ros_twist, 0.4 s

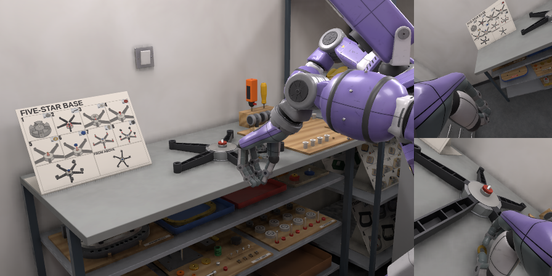R 499 -371 9, 0 0 -100, 83 -55 0, 6, tips 18 32 107, 18 61 108, 7 44 65, -10 41 58. L 380 338 222, 0 0 -100, -97 24 0, 0, tips 14 -41 123, 22 -50 125, 4 -50 125, -13 -51 122. Base. Camera 229 1211 582, 28 -92 -29, -96 -28 -4

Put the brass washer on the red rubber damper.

right_twist: {linear: {x: 0.077, y: -0.019, z: 0.136}, angular: {x: 0.00, y: -0.01, z: 0.13}}
right_gripper: {position: 0.000}
right_thumb: {thumb_x: 0.000, thumb_y: 0.000, thumb_z: 0.000}
right_index: {index_x: 0.000, index_y: 0.000, index_z: 0.000}
right_middle: {middle_x: 0.000, middle_y: 0.000, middle_z: 0.000}
right_ring: {ring_x: 0.000, ring_y: 0.000, ring_z: 0.000}
left_twist: {linear: {x: 0.000, y: 0.000, z: 0.000}, angular: {x: 0.00, y: 0.00, z: 0.00}}
left_gripper: {position: 0.000}
left_thumb: {thumb_x: 0.000, thumb_y: 0.000, thumb_z: 0.000}
left_index: {index_x: 0.000, index_y: 0.000, index_z: 0.000}
left_middle: {middle_x: 0.000, middle_y: 0.000, middle_z: 0.000}
left_ring: {ring_x: 0.000, ring_y: 0.000, ring_z: 0.000}
cmd_vel: {linear: {x: 0.000, y: 0.000}, angular: {z: 0.000}}
